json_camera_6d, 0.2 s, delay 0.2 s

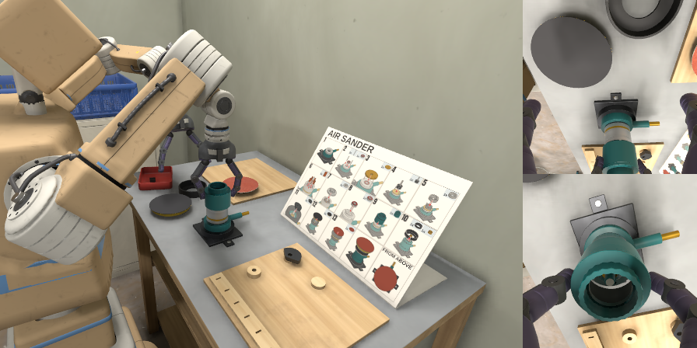R -115 49 860, -5 92 40, 96 -7 28, 62, tips 0 -39 146, 0 40 146. L -230 -33 991, 14 98 13, 83 -19 52, 126, tips 0 75 146, 0 -74 147. Base. Camera 524, 5 -91 -41
{"right": {"position": [-0.115, 0.049, 0.860], "rotation": [-0.285, -0.393, 0.874, 0.957, -0.067, 0.282], "gripper": 0.062, "thumb": [0.000, -0.039, 0.146], "index": [0.000, 0.040, 0.146]}, "left": {"position": [-0.230, -0.033, 0.991], "rotation": [-0.537, -0.032, 0.843, 0.831, -0.191, 0.522], "gripper": 0.126, "thumb": [0.000, 0.075, 0.146], "index": [0.000, -0.074, 0.147]}, "base": [0.000, 0.000, 0.000]}

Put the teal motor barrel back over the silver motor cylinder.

{"right": {"position": [-0.117, 0.057, 0.864], "rotation": [-0.284, -0.393, 0.875, 0.957, -0.067, 0.281], "gripper": 0.047, "thumb": [0.000, -0.027, 0.144], "index": [0.000, 0.021, 0.144]}, "left": {"position": [-0.230, -0.033, 0.991], "rotation": [-0.537, -0.032, 0.843, 0.831, -0.191, 0.523], "gripper": 0.126, "thumb": [0.000, 0.075, 0.146], "index": [0.000, -0.074, 0.147]}, "base": [0.000, 0.000, 0.000]}
